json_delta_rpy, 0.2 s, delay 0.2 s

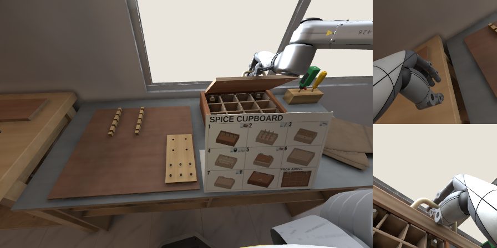R 666 -440 265, 43 -7 -90, 88 -16 44, 0, tips 18 49 132, 26 54 136, 5 42 128, -11 48 129. L 567 530 222, 0 0 -100, -100 -8 0, 24, tips 15 -30 134, 26 -70 135, 6 -70 136, -11 -44 71. Base. Head -13 46. Camera 134 -18 584, 67 -16 -72, -23 -97 0

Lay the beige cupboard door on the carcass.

{"right": {"position": {"x": -0.8, "y": -0.3, "z": -11.8}}}
